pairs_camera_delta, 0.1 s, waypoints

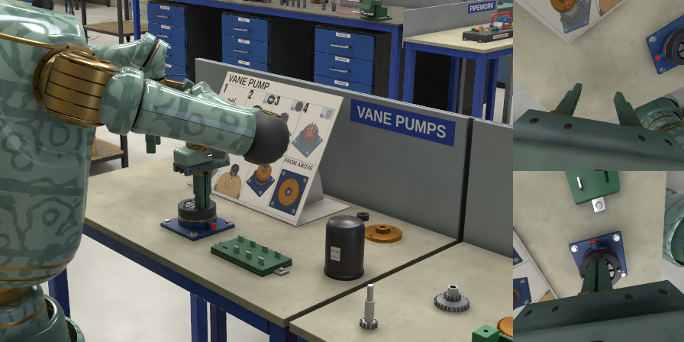R -113 64 1700, 0 95 32, -76 21 -62, 2. L -236 -63 1868, 0 95 31, -4 31 -95, 60. Base. Camera 659, 0 -95 -31

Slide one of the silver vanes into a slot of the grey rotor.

R: position x=+0 y=+0 z=+0 grip=+11 | L: position x=+0 y=+0 z=+0 rotation rx=+0.1 ry=-0.2 rz=+0.3 grip=+1 | base forward=+0 left=+0 turn_left=+0.0
